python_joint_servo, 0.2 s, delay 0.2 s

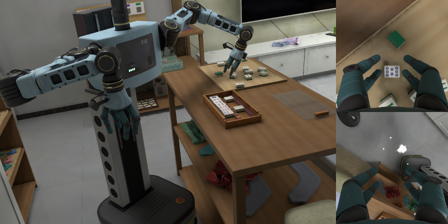R joints 93 83 -78 124 -81 102 41, 373 -328 189, 0 0 -100, -100 -1 0, 56, tips 19 -36 131, 19 36 131, -19 36 131, -19 -36 131. L joints 59 114 -87 91 99 -89 -99, 150 615 52, -40 -12 -91, -26 97 -1, 47, tips 18 32 131, 19 -32 131, -19 -31 131, -19 31 131. Torso joints 604. Base. Camera 1112 -862 648, -64 64 -42, 74 67 -11
right.servo_j([1.616, 1.451, -1.357, 2.158, -1.422, 1.776, 0.709])
right.gripper.move(0.056)
right.move_thumb(0.019, -0.036, 0.131)
right.move_index(0.019, 0.036, 0.131)
right.move_middle(-0.019, 0.036, 0.131)
right.move_ring(-0.019, -0.036, 0.131)
left.servo_j([1.032, 1.987, -1.518, 1.594, 1.725, -1.557, -1.733])
left.gripper.move(0.047)
left.move_thumb(0.018, 0.032, 0.131)
left.move_index(0.019, -0.032, 0.131)
left.move_middle(-0.019, -0.031, 0.131)
left.move_ring(-0.019, 0.031, 0.131)
torso.move(0.604)
base.move(0.000, 0.000, 0.000)

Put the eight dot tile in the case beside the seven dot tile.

right.move_index(0.019, 0.035, 0.131)
left.servo_j([1.025, 1.976, -1.539, 1.594, 1.719, -1.528, -1.712])
left.gripper.move(0.048)
left.move_middle(-0.019, -0.032, 0.131)
left.move_ring(-0.019, 0.032, 0.131)
